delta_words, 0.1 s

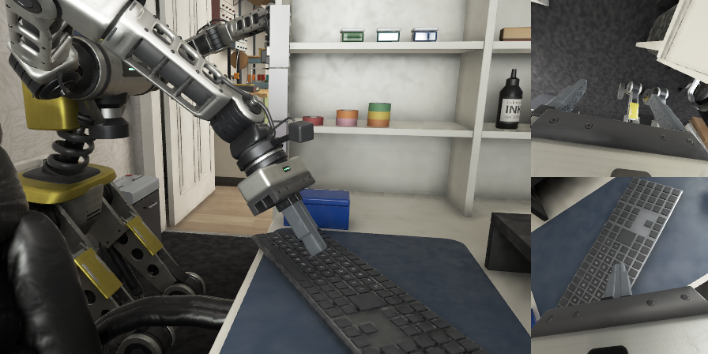R 69 224 545, 52 79 -32, -51 0 -86, 0. L 33 46 1257, 0 100 0, -17 0 -99, 110. Camera 286, 0 23 97, 100 -1 0

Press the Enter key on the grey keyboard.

R right 29 down 2 near 31 tipaway 0 open 1 L right 0
